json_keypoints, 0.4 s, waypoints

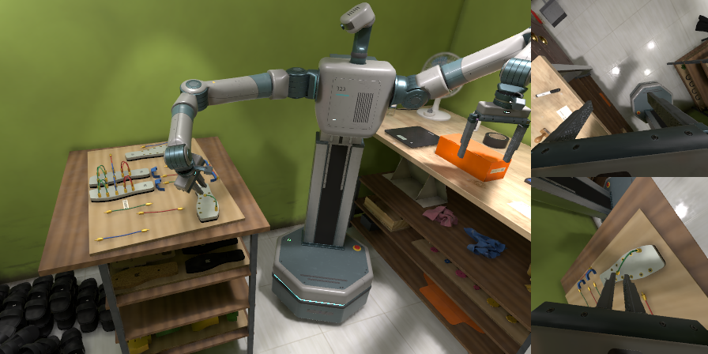R 452 -553 121, -59 8 -80, 77 -25 -59, 18. L 472 381 370, 0 0 -100, 0 -100 0, 128. Base. Camera 1527 -204 833, -86 -9 -51, -12 99 4
{"right": {"points": [523.0, -562.2, 217.4, 437.5, -547.9, 132.3, 466.9, -557.7, 109.7]}, "left": {"points": [472.3, 380.6, 490.3, 472.2, 306.6, 370.3, 472.0, 454.6, 370.3]}, "base": [0.0, 0.0, 0.000]}

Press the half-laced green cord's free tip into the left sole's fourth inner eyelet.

{"right": {"points": [514.4, -564.7, 215.9, 428.4, -551.2, 131.0, 457.1, -563.6, 108.7]}, "left": {"points": [472.1, 380.6, 490.3, 472.1, 306.5, 370.3, 471.9, 454.5, 370.2]}, "base": [0.0, -0.2, 0.000]}
